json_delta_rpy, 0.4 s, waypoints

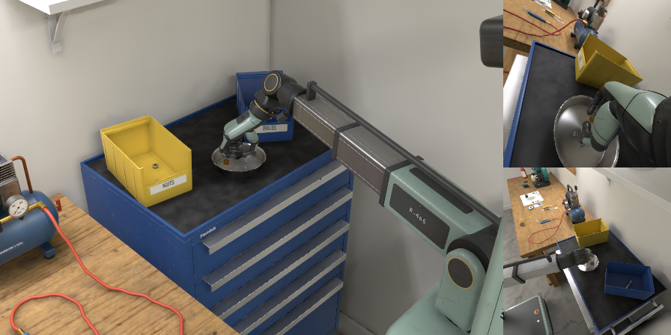R 797 -64 47, 2 -1 -100, 58 81 1, 6, tips 17 32 106, 18 62 107, 7 44 74, -10 40 66. Camera -259 928 973, 59 -59 -55, -70 -71 0

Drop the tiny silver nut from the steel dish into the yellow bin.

{"arm": {"position": {"x": -7.6, "y": -16.0, "z": -18.6}, "rotation": {"roll": -2.0, "pitch": -0.5, "yaw": 9.7}, "grip": 0.07, "thumb": {"thumb_x": -0.1, "thumb_y": -0.2, "thumb_z": 0.0}, "index": {"index_x": -0.1, "index_y": 0.2, "index_z": 0.1}, "middle": {"middle_x": -0.6, "middle_y": 0.7, "middle_z": -0.4}, "ring": {"ring_x": -0.2, "ring_y": 0.0, "ring_z": 0.7}}}
